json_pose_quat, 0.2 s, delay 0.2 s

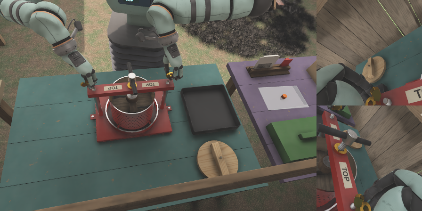R 531 -125 229, 0 1 -100, 65 76 1, 12, tips 13 24 104, 18 49 105, 3 50 105. L 468 139 227, 0 0 -100, -76 -65 -1, 11, tips 13 -26 104, 18 -48 104, 3 -51 105. Base. Camera 931 62 775, -52 6 -85, -5 99 10
{"right": {"position": [0.531, -0.125, 0.229], "rotation": [0.000, -0.344, -0.939, -0.005], "gripper": 0.012, "thumb": [0.013, 0.024, 0.104], "index": [0.018, 0.049, 0.105], "middle": [0.003, 0.050, 0.105]}, "left": {"position": [0.468, 0.139, 0.227], "rotation": [0.003, -0.907, 0.420, -0.001], "gripper": 0.011, "thumb": [0.013, -0.026, 0.104], "index": [0.018, -0.048, 0.104], "middle": [0.003, -0.051, 0.105]}, "base": [0.000, 0.000, 0.000]}

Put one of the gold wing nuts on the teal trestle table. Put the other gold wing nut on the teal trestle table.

{"right": {"position": [0.507, -0.177, 0.220], "rotation": [0.000, -0.463, -0.886, -0.004], "gripper": 0.000, "thumb": [0.013, 0.038, 0.100], "index": [0.017, 0.041, 0.102], "middle": [0.003, 0.045, 0.103]}, "left": {"position": [0.419, 0.178, 0.215], "rotation": [0.003, -0.849, 0.528, 0.001], "gripper": 0.001, "thumb": [0.014, -0.042, 0.099], "index": [0.017, -0.040, 0.102], "middle": [0.004, -0.043, 0.102]}}
